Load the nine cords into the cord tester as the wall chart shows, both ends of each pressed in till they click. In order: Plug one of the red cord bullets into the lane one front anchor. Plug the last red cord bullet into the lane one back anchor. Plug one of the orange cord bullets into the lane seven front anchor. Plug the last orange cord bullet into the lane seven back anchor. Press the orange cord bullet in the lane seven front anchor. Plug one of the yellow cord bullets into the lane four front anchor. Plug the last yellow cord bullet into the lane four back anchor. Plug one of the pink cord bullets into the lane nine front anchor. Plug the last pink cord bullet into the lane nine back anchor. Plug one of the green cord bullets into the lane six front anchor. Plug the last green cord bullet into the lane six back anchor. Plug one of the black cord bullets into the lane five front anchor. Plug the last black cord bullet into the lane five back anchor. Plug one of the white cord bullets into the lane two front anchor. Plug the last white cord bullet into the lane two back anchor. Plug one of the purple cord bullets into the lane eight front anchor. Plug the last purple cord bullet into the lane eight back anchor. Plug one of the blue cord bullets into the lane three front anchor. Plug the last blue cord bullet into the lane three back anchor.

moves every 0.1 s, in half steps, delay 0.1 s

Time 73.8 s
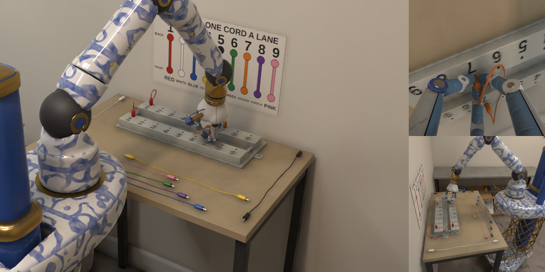C530 R513724646496595530486470594007t500488645i509505646m491507645e474602595

R496502502498570500500i474487481
R496502502498570500500e443498540
R496502502500570500500
R498504502500570500500
R498504504500570500500
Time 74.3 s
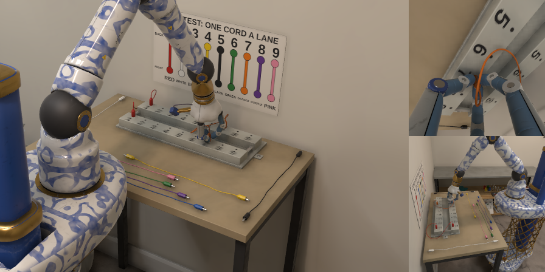C530 R513723646515595525546470584006t500488645i509505646m491507645e461600602

R498504504500570500500
R498504504498572500500
R500502504498572500500e412554565
R500502504500570498500
R500504504500566498500
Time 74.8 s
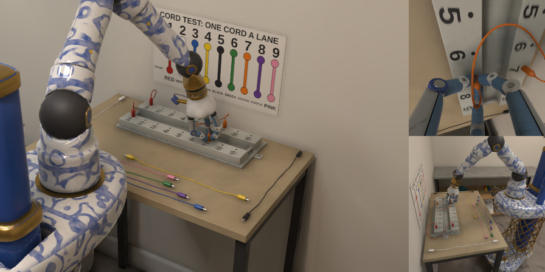C530 R513723646527596510588471538006t500488645i509505646m491507645e441608617

R500508504498542498500
R500510502
R500512500500502500500
hold
hold
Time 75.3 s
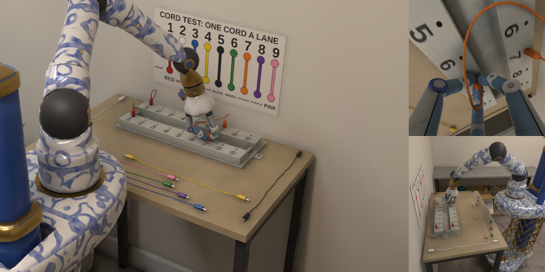C530 R513723646530595502595470509006t500489645i509506646m491507645e432616623

R500504500t500513493i480490487m517487488
R500498500500500500500t500505498i493496497m506495497
Rt500499500i501500500m500501500
Ri501501500m499501500
Rt500499499i501501499m499501499
Rt500498499i501501499m498501499
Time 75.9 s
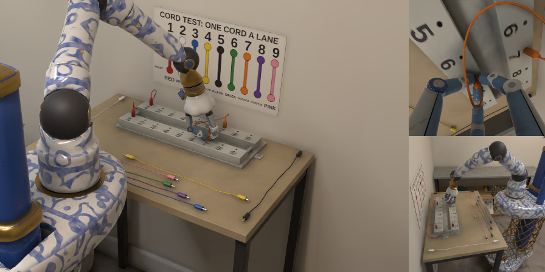C530 R513723646530595502595470508011t500487645i511507646m489509646e432615623

R500500500t500494500i506504500m495503500
Rt500489501i509505500m491504500
Rt500492502i508504501m492503501
Rm495501501
Rt500496502
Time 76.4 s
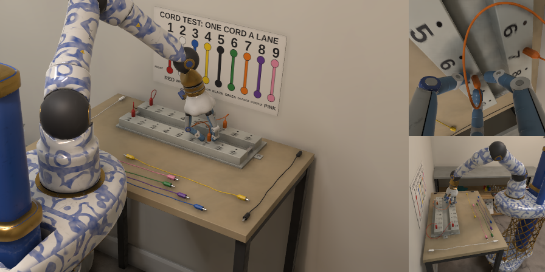C530 R513723646530595502595470509027t500479645i519511646m481512646e432615623

R500498500t500495502
R500486500
R498468500500500502500t500500501i498499500m502498500
R494448496500504504500t500502499m501499499
R482438493500508506500m501499499
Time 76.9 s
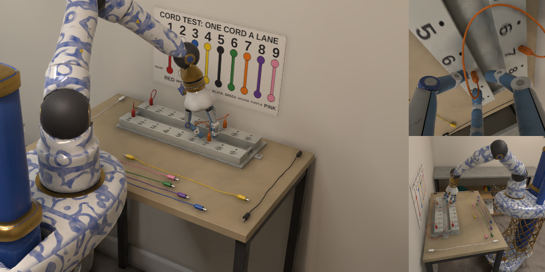C530 R513718646529596502595471508029t500476647i520511647m481511647e432613621

R451450484500516514500t500504500i497498500m503498500
R421468475501524522500t500501500i499500499m501499500e461472477
R403490467501532530500
R395506466501536534500t500500501i499500500
R395514464503538536500t500501500i499499500m501500500
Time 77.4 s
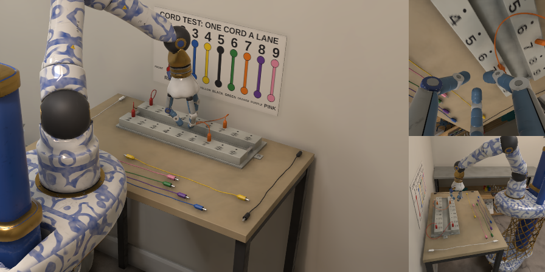C530 R494709640512599499599488488024t500479646i517510646m483510646e423605615

R397514466507538536500
R401512467509534534500i501500500m500501500
R409512469509530530500t500501500i499500500m500499500e497474470
R421520473509526524500t500501500m501499500
R433526476507520518500i499500500m500499500
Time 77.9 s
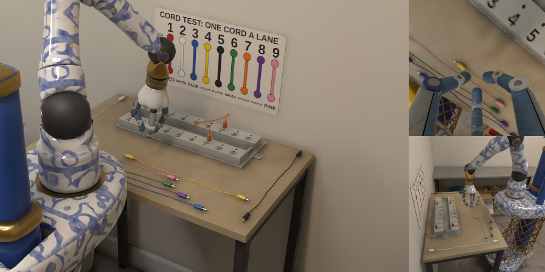C530 R467713632484598508589517458023t500480646i517510646m483510646e421596606

R455534484504514512500m501500500
R474540491504508508500t500501500
R488536496
R498526498
R500516498i500499500
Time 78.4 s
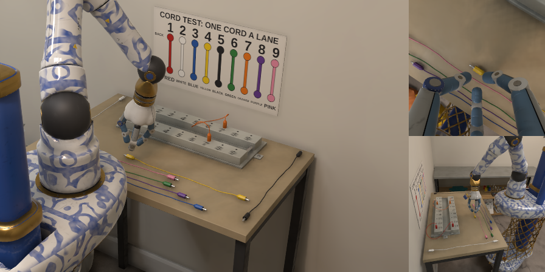C530 R458722629478597513583526451021t500482646i516510646m484509646e423597607

hold
hold
hold
R500516500
R500532500
R500532502
